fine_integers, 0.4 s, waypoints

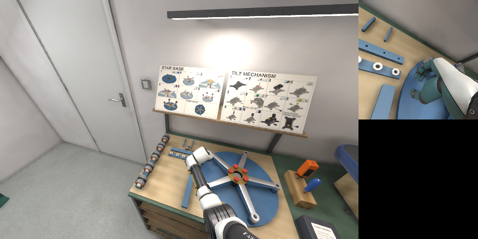R 569 -306 74, 1 -1 -100, 69 -73 2, 27, tips 15 26 124, 24 68 125, 6 68 126, -10 40 66, -22 39 59. Base. Head -13 35. Camera 79 -23 817, 80 -18 -58, -22 -98 0
56883,-30587,7423,29048,11545,88,2707,1533,2567,12424,2382,6772,12521,585,6775,12558,-966,4011,6571,-2165,3931,5917,0,0,0,-2221,6144

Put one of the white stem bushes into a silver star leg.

56906,-30599,7544,29049,11540,85,2712,1532,2574,12425,2387,6789,12525,582,6792,12564,-990,4020,6573,-2144,3943,5917,0,-1,0,-2221,6144
